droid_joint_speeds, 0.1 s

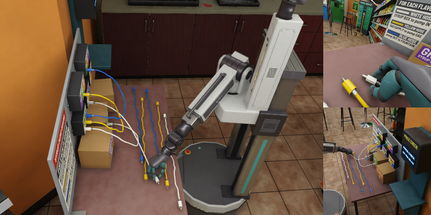R joints -46 58 36 0 -10 27, 443 446 767, -2 36 -93, 90 41 14, 22, tips 15 29 122, 24 66 123, 6 67 123, -9 31 78, -18 33 70. Torso joints 707. Base. Camera 466 1374 2095, -2 -75 -66, -100 -3 6

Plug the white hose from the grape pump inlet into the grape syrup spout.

[0.00, 0.00, 0.000, 0.00, 0.00, 0.00, 0.75, 0.000, 0.000, 0.000, 0.000, 0.000, 0.000, 0.000, 0.000, 0.000, 0.000, 0.000, 0.000, 0.000, 0.000, 0.000, 0.000, 0.000, 0.000, 0.00]
